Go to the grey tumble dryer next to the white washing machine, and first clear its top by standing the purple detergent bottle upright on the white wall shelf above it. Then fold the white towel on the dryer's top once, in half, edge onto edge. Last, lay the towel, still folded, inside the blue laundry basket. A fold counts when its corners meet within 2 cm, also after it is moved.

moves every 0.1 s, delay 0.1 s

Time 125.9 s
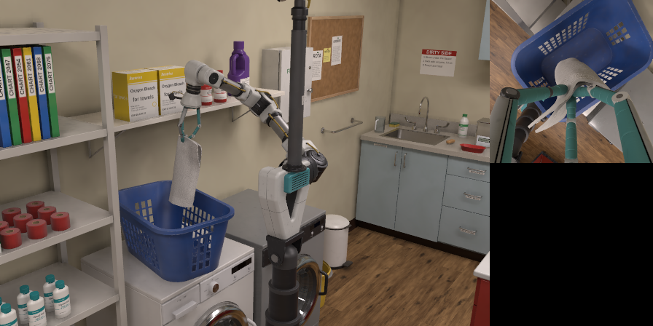C517 R434634768481598507543502590002t500488698i503503699m496502700e515604809

hold
R500499498
hold
hold
hold
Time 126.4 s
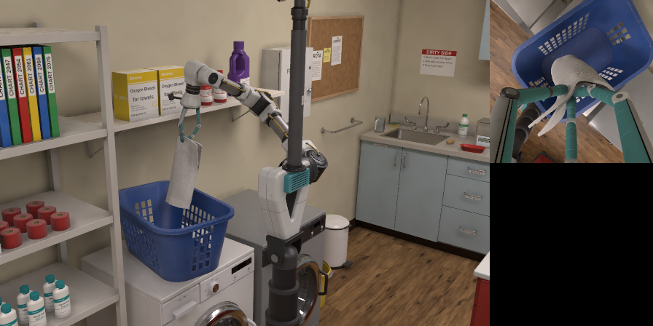C517 R434634768481598507543502590002t500488698i503503699m496502700e515604809

hold
hold
hold
hold
hold
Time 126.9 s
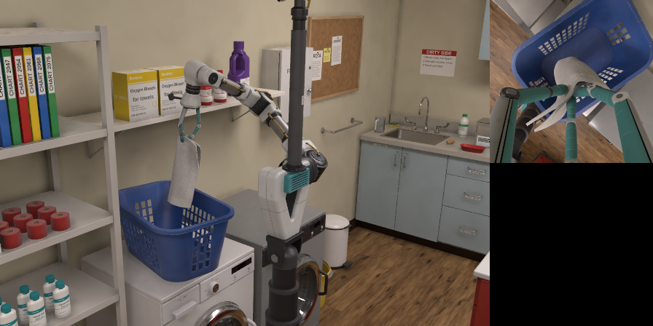C517 R434634768481598507543502590002t500488698i503503699m496502700e515604809

hold
hold
hold
hold
hold
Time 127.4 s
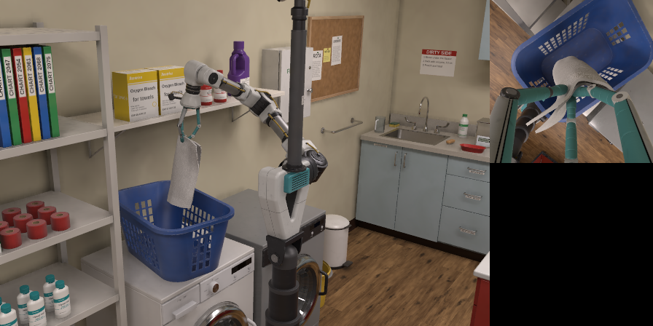C517 R434634768481598507543502590002t500488698i503503699m496502700e515604809

hold
hold
hold
hold
hold
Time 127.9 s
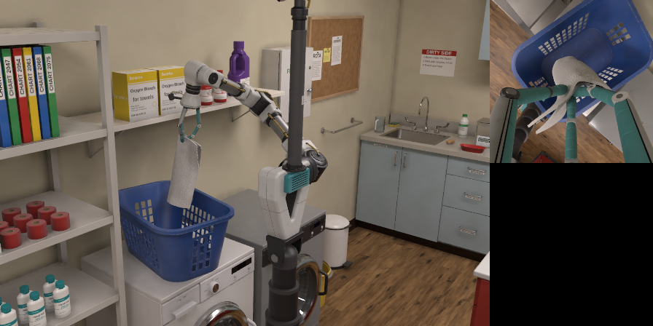C517 R434634768481598507543502590002t500488698i503503699m496502700e515604809

hold
hold
hold
hold
hold
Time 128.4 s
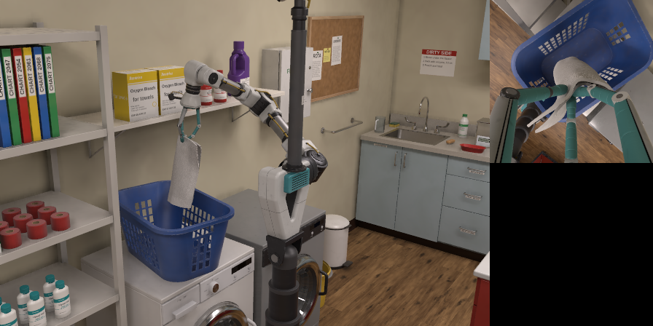C517 R434634768481598507543502590002t500488698i503503699m496502700e515604809

hold
hold
hold
hold
hold
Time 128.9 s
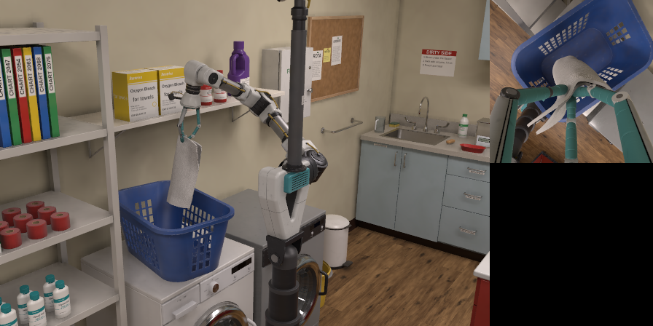C517 R434634768481598507543502590002t500488698i503503699m496502700e515604809

hold
hold
hold
hold
hold
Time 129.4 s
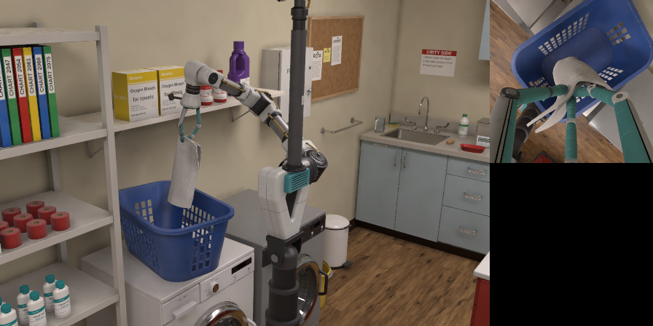C517 R434634768481598507543502590002t500488698i503503699m496502700e515604809

hold
hold
hold
hold
hold
hold
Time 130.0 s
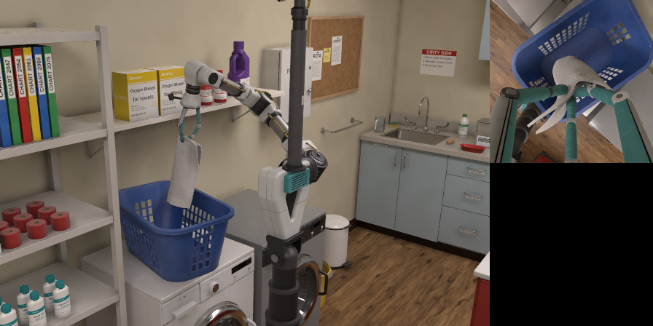C517 R434634768481598507543502590002t500488698i503503699m496502700e515604809

hold
hold
hold
hold
hold
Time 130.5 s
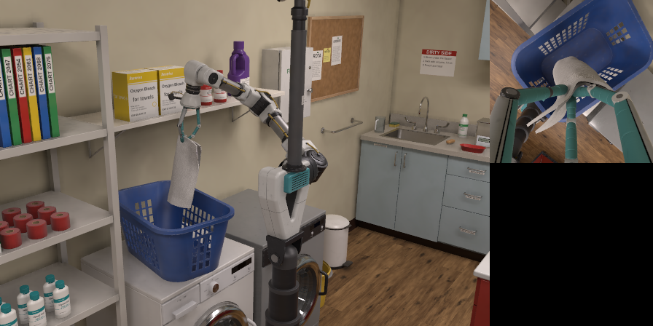C517 R434634768481598507543502590002t500488698i503503699m496502700e515604809

hold
hold
R499504499502497500500e501500501
R497510500504495499500e502499501
R494518501507491499500e503497500
R492523502509488499500e504495499
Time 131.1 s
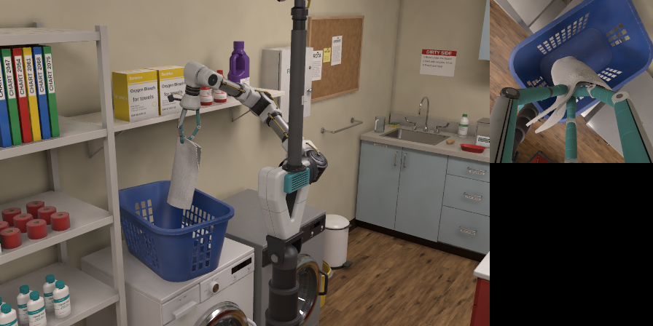C517 R433636768481598508540500592002t500488698i503503699m496502700e515604809

R490528502510486498500e504494498
R490531503511484498500e504493497
R490533504511484498500e503494497
R489533504512483498500e500499499
R489533504512483498500
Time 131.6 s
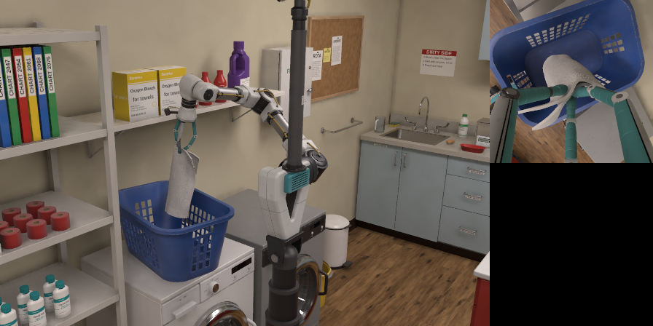C517 R429648771481596518521486597002t500488698i503503699m495502700e516601808

R489534504512483498500
R489534506512483498500
R488534508512483498500
R487534510512483498500
R486534513512484498500
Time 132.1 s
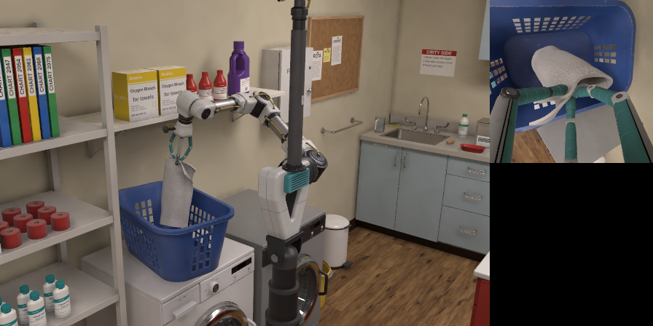C517 R424662775478593529498470595002t500488698i503503699m495502700e513605808

R484535516512484498500
R483535519512484499500e495517507
R482536522513484498500
R481536525513484498500
R480536527513484498500
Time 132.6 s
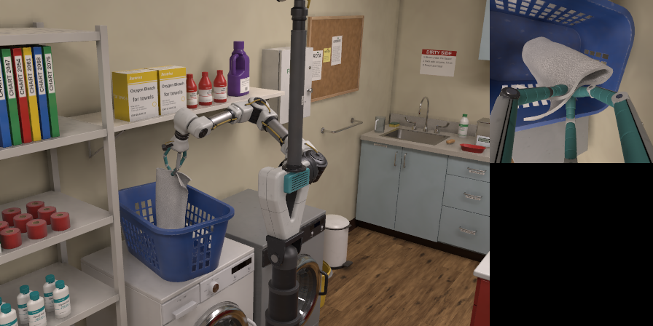C517 R417676783474588539476455586002t500488698i503503699m495502700e510612810

R478536529513484498500e495528512
R478535531512485498500
R476533532511486499500
R475529533510489500500
R474525534508491500500
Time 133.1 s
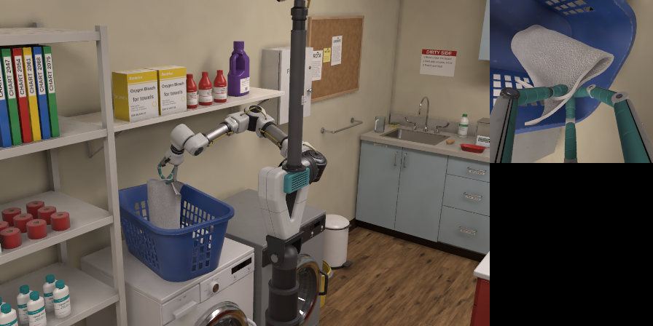C517 R408690797467582547458443571002t500488698i503503699m495501700e507621814

R475521534506494500500
R475517534505496501500e496516503
R475514533e495513501
R475512532503499502500
R475511531
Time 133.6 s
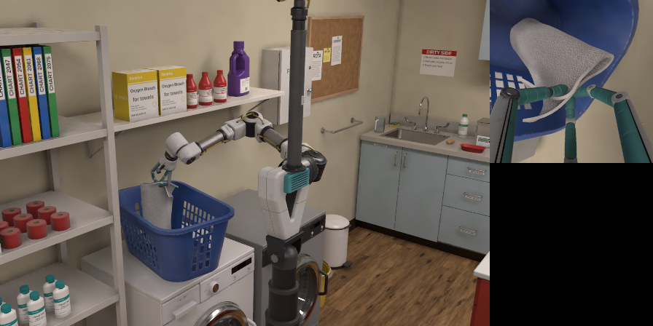C517 R398698811464579550454438563002t500488698i503503699m495501700e506628815

R477510530502500502500
R481508525
R486506519502500501500
R491502510
hold
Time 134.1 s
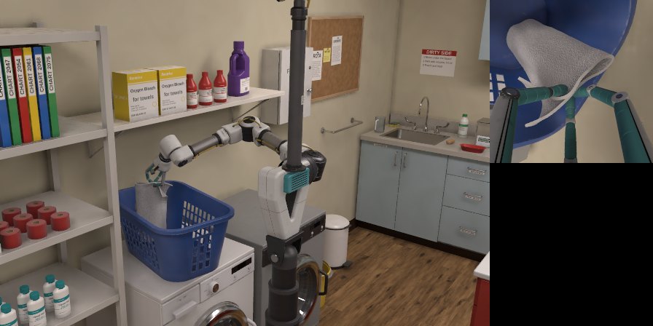C517 R390702822463577552455436562002t500488698i503503699m495501700e503634815

hold
hold
hold
hold
hold
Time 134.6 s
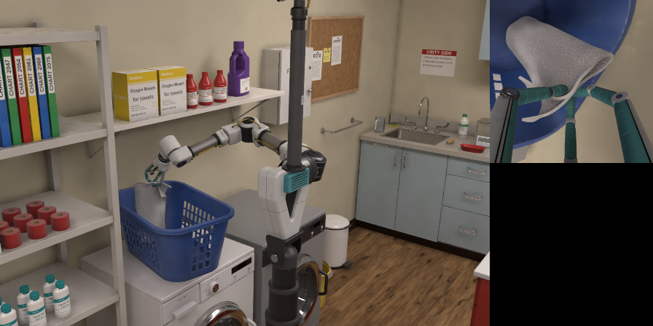C517 R389702823462577552455436562002t500488698i503503699m495501700e502634815

hold
hold
hold
hold
hold
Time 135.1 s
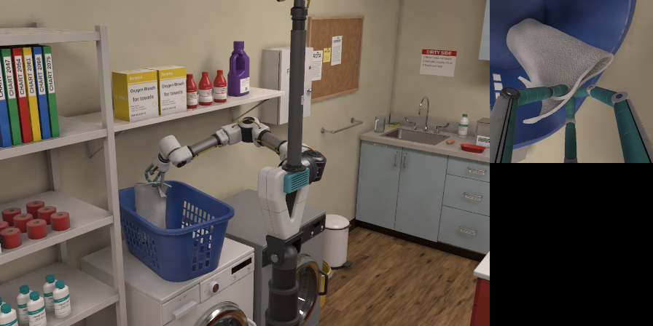C517 R389702823462577552455436562002t500488698i503503699m495501700e502634815

hold
hold
hold
hold
hold
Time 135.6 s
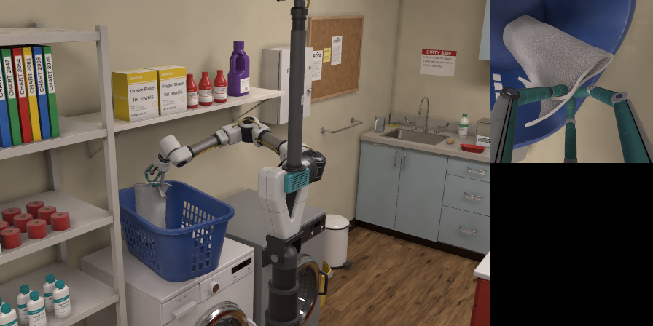C517 R389702823462577552455436562002t500488698i503503699m495501700e502634815

hold
hold
hold
hold
hold
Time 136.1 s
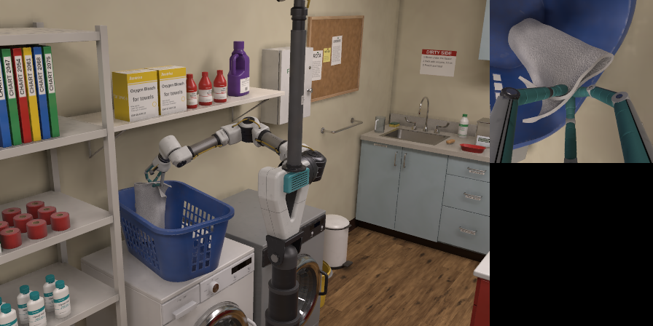C517 R389702823462577552455436562002t500488698i503503699m495501700e502634815

hold
hold
hold
hold
hold
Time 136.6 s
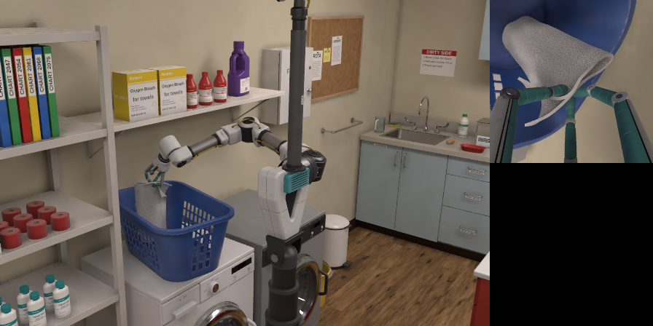C517 R389702823462577552455436562002t500488698i503503699m495501700e502634815

hold
hold
hold
hold
hold
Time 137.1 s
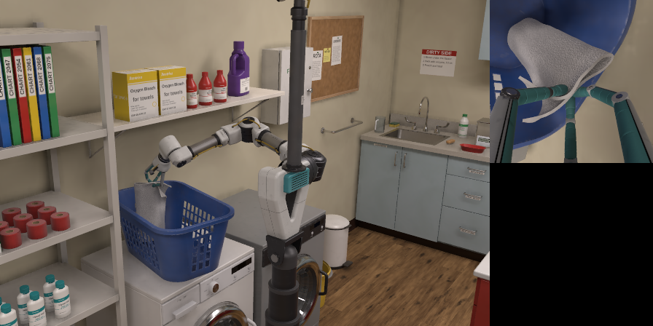C517 R389702823462577552455436562002t500488698i503503699m495501700e502634815

hold
hold
hold
hold
hold
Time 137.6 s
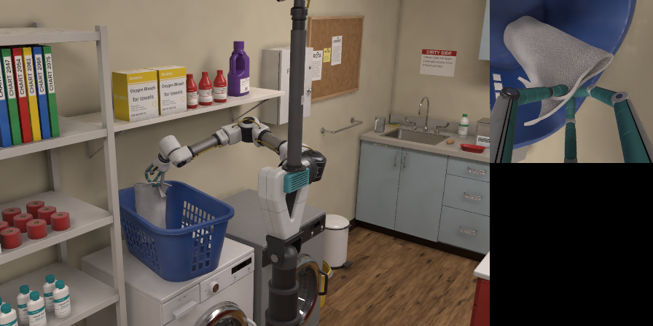C517 R389702823462577552455436562002t500488698i503503699m495501700e502634815

hold
hold
hold
hold
hold
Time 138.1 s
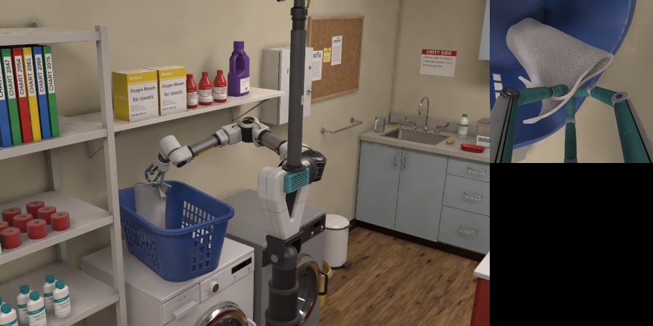C517 R389702823462577552455436562002t500488698i503503699m495501700e502634815

hold
hold
hold
hold
hold
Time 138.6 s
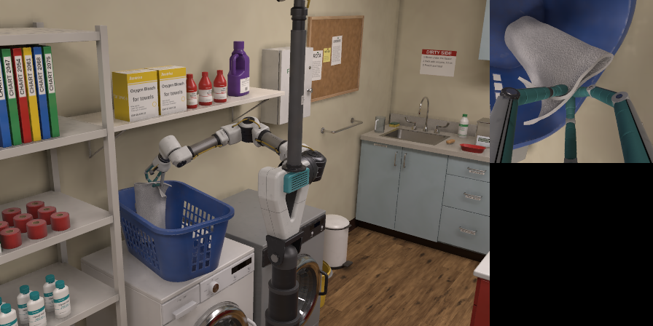C517 R389702823462577552455436562002t500488698i503503699m495501700e502634815

hold
hold
hold
R503507495
R506514491499500499500e501505502
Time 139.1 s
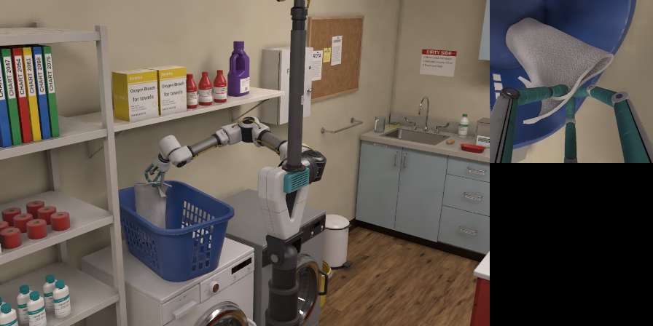C517 R389702823462577552455436562002t500488698i503503699m495501700e502634815

R512519484498500499500e502505503
R517517477497500498500
R522515470
R524511466497500498500
R525511465497500497500
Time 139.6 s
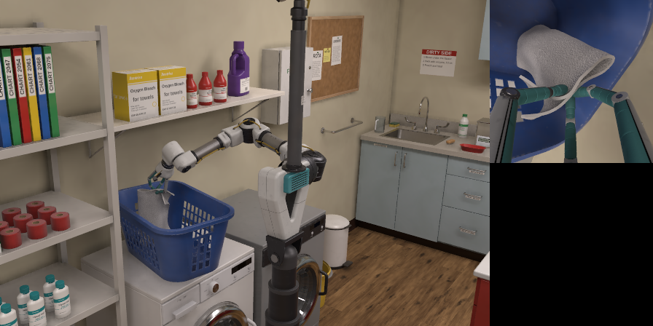C517 R394709816464579550454438563002t500488698i503503699m495501700e503636816

R525510465496500497500e503501503
R525512465496500497500e502500502
R525513465496500497500e501500501
R525515466495500496500e501501501
R525517467495500496500e500505501
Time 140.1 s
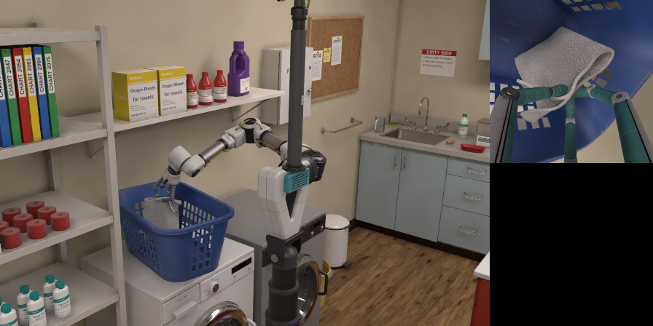C517 R404715802466582546451443566002t500488698i503503699m495501700e504636817

R523518468495500496500
R523520468495500496500
R522522469494500495500
R521524470494500495500
R520525471494500495500
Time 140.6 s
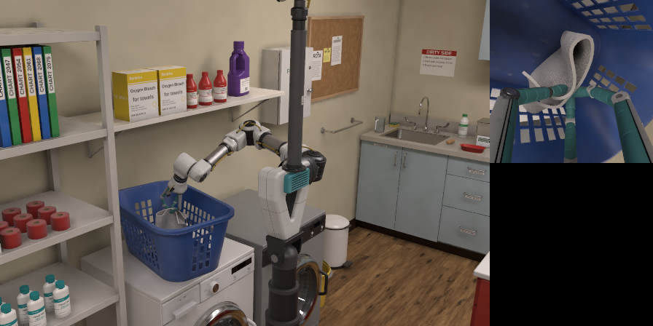C517 R414723789471587540448451570001t500487698i502503699m495501700e504639817

R520527472494500495500e497512500
R519529473494500495500
R518530475495500496500
R517531477495500496500
R515530479495500496500
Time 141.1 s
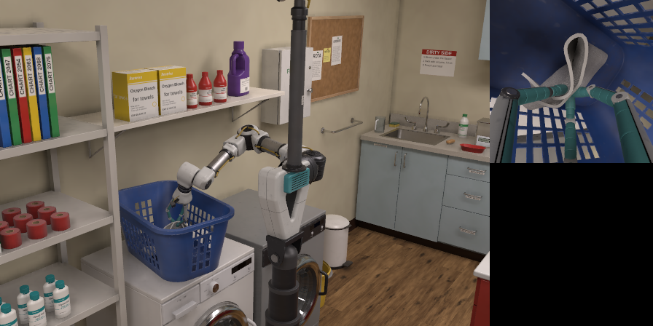C517 R421735778477592532446460574002t500487698i502503699m495501700e502644817

R513525482496500497500
R510519486497500498500
R506511490498500499500
hold
R501501497
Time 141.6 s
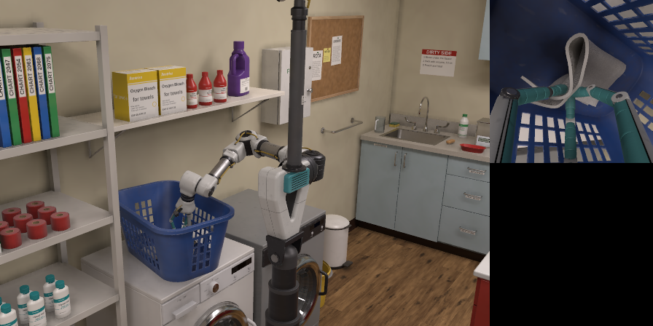C517 R426744773480594528445465576002t500487698i502503699m495501700e501650816

hold
hold
hold
hold
hold
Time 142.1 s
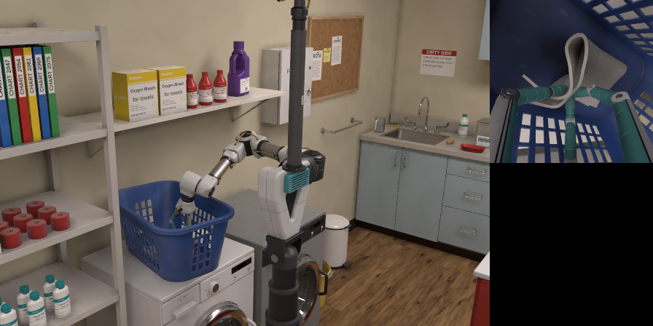C517 R426744772480594528444466576002t500487698i502503699m495501700e501651816

R501499500
hold
hold
hold
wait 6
R503491495
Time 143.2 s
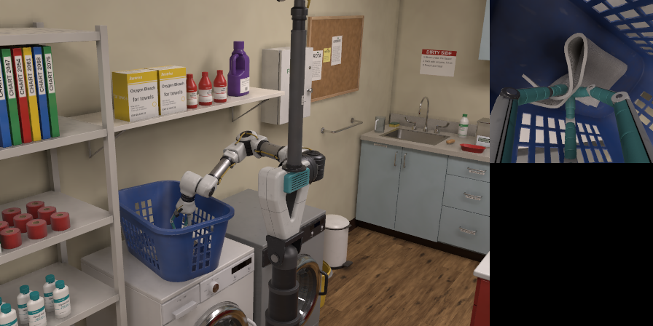C517 R426744773480594528444466576002t500487698i502503699m495501700e501651817

R505483491501500500500
R509473486502500501500e500483499
R512466482e500477498
R513461480502500502500e499474495
R514460479502500501500
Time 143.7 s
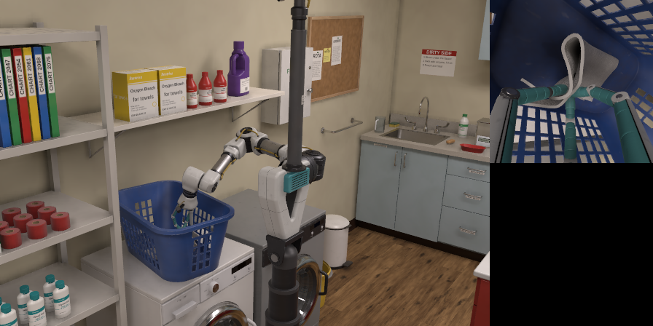C517 R429736769479593529445464575002t500487698i502503699m495501700e501647816

R515460479502500501500
R515459478502500501500
R516460478502500501500
R516462478502501501500
R516463478502500501500
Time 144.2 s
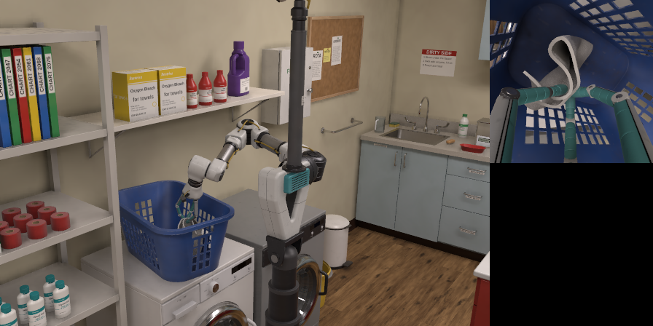C517 R434720761477592531445461574002t500487698i502503699m495501700e500637814

R515464478502500501500
R515466478502500501500e498475489
R514469480
R512474483
R509480487501500500500
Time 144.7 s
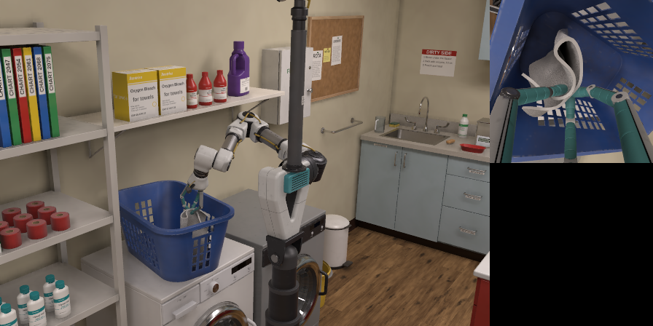C517 R440707753475591534446458573001t500487698i502503699m495501700e499627809

R506488491
hold
R501497497
hold
hold
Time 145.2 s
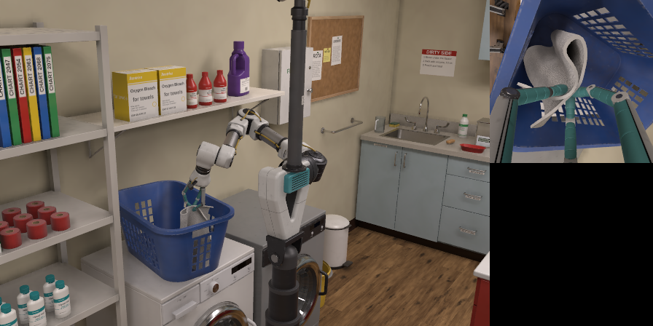C517 R442703751475591534446458573001t500487698i502503699m495501700e499624808

hold
hold
hold
hold
hold
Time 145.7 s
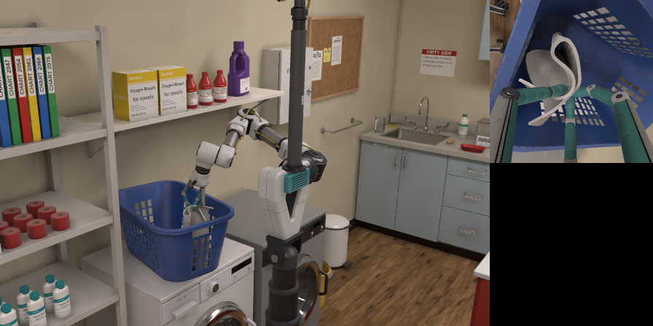C517 R442703751475591534446458573001t500487698i502503699m495501700e499624808

hold
hold
hold
hold
hold
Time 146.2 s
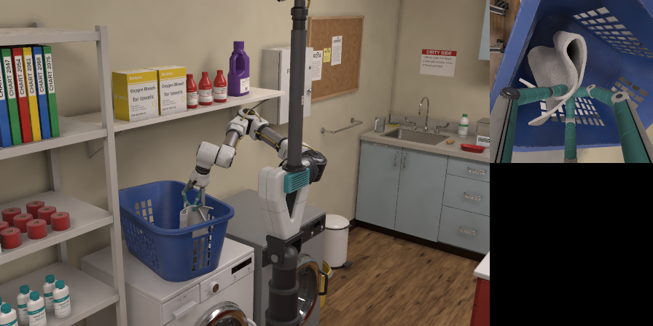C517 R442703751475591534446458573001t500487698i502503699m495501700e499624808

hold
hold
hold
hold
hold
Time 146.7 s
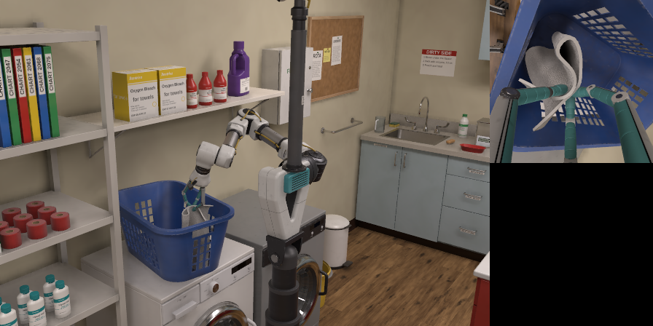C517 R442703751475591534446458573001t500487698i502503699m495501700e499624808

hold
hold
hold
hold
hold
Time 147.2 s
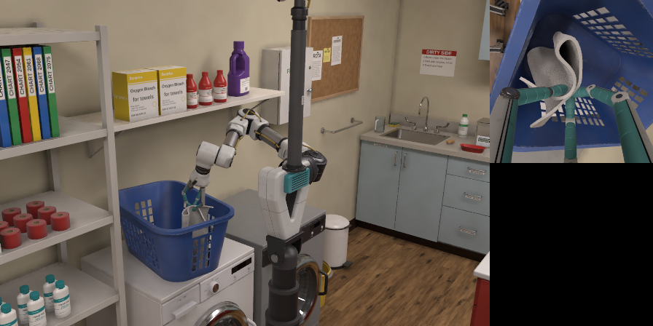C517 R442703751475591534446458573001t500487698i502503699m495501700e499624808

hold
hold
hold
hold
hold
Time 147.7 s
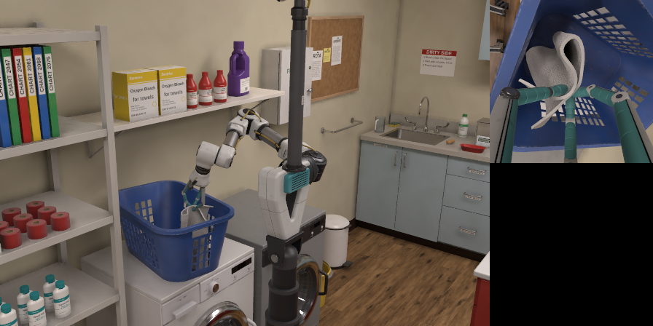C517 R442703751475591534446458573001t500487698i502503699m495501700e499624808

hold
hold
hold
hold
hold
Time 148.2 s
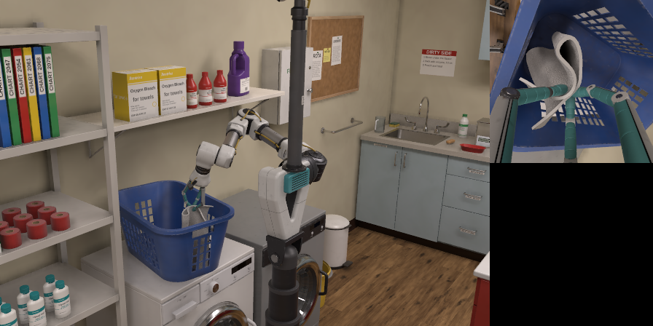C517 R442703751475591534446458573001t500487698i502503699m495501700e499624808

hold
hold
hold
hold
hold
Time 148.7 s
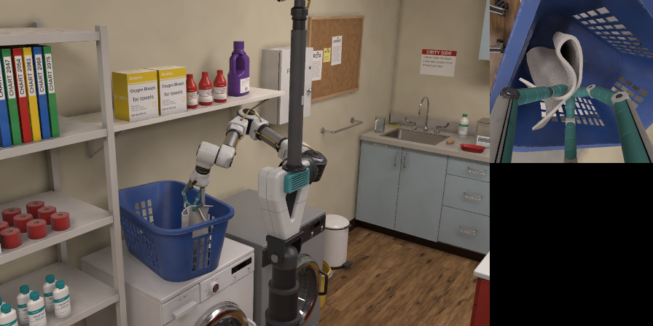C517 R442703751475591534446458573001t500487698i502503699m495501700e499624808

hold
R500500499
R497505503
R492511509
R486515517
R481516523
R478514528
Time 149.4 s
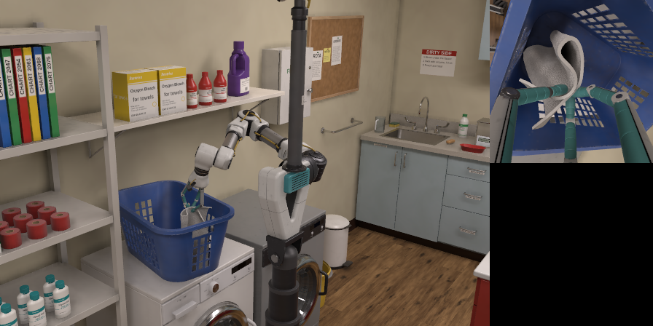C517 R440706754475591534446458573001t500487698i502503699m495501700e499626809

R476511531
R474508534
R474508534499500500500e510510512
R474510534e510510512
R474511534498500499500e509511511
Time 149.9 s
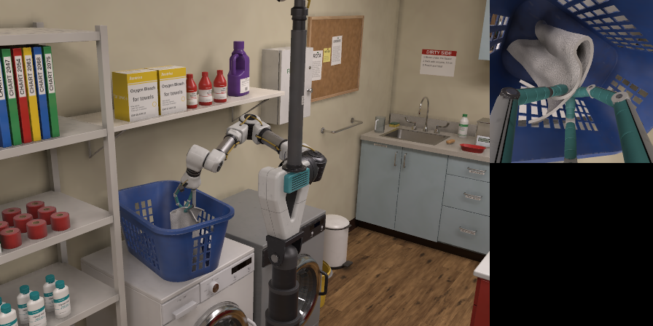C517 R431711766476591534446459573001t500487698i502503699m495501700e503631814

R474513533498500498500e507514510
R475516533497500498500e505514508
R475518533497500498500
R475519532496500498500
R476521531496500497500
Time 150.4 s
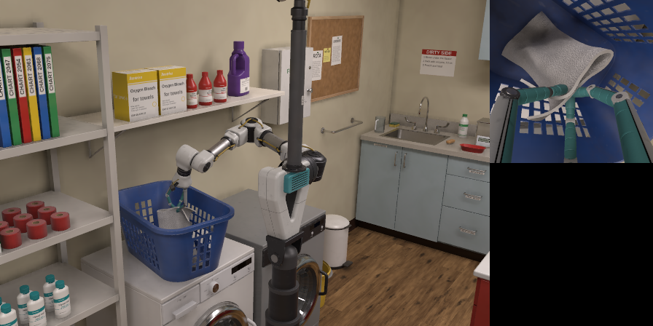C517 R420717780478593530445463575001t500487698i502503699m495501700e505636817

R477523530495500497500
R478524529495500496500
R478526528495500496500
R479526527495500496500
R481526525494500496500
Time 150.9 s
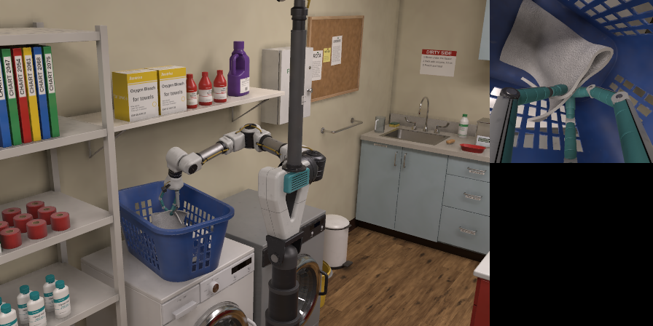C517 R412727793483596524444471577001t500487698i502503699m495501700e504644818

R485522520495500497500
R489517515496500498500e494510496
R493510508e496505497
Re497503498
hold
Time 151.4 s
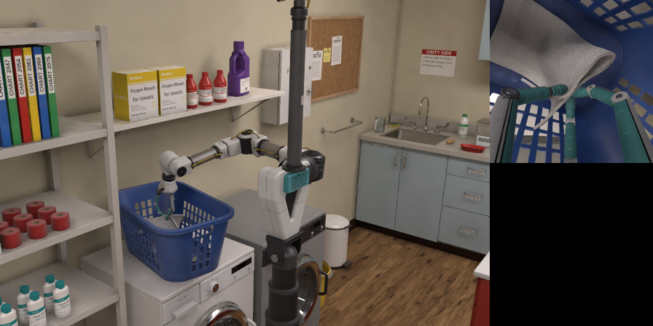C517 R406736801488598517443479579001t500487698i502503699m495501700e501649816

hold
hold
hold
hold
hold
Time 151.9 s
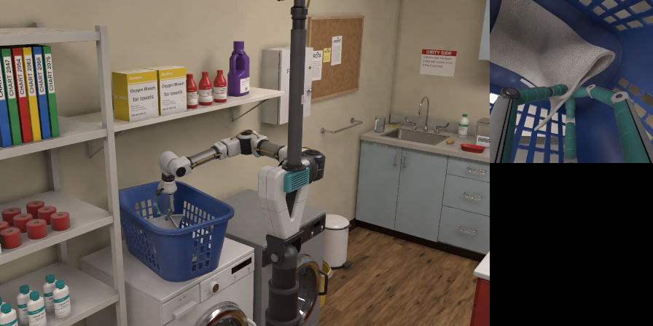C517 R405736801488598517443479579001t500487698i502503699m495501700e501650816

hold
hold
hold
R496505504499500499500
R492512510498499498500
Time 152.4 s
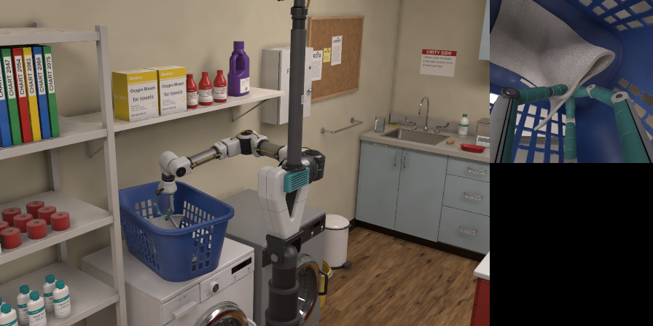C517 R405736801488598517443479579001t500487698i502503699m495501700e501650816

R488521515496499497500
R485525518496500496500
R485528520496500497500
R486529519497500497500
R486529518497500498500
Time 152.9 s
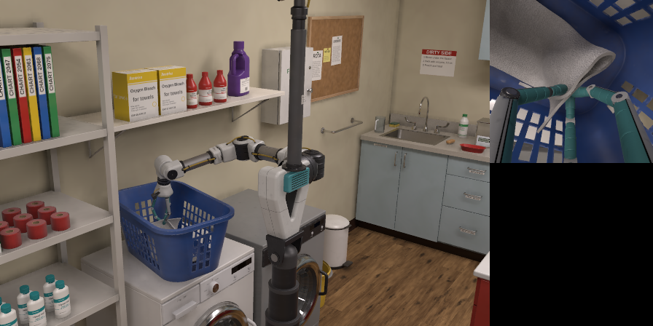C517 R401745807492599512441486580001t500487698i502502699m495501700e497656813

R487529516
R488529515498500499500
R489529513499500499500
R491528512499500499500
R492527510499500499500
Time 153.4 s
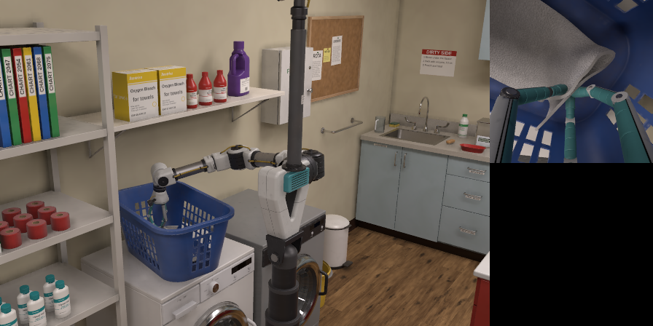C517 R396757814494600508441490580001t500487699i502502699m495501700e491665806

R494524508
R496520506
R498513504500500500500
R499506501
hold
